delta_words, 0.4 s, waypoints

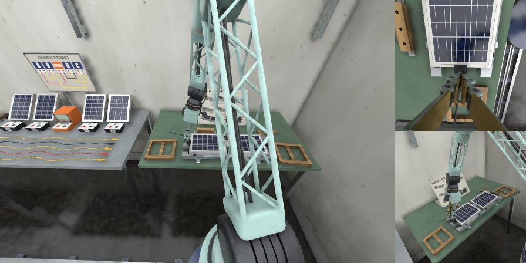R -70 660 738, -21 98 4, -16 0 -99, 5. Base. Camera 1605, 0 64 76, 100 0 0

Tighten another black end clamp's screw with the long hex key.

R right 2 down 3 tipaway 0 close 5 B500500500
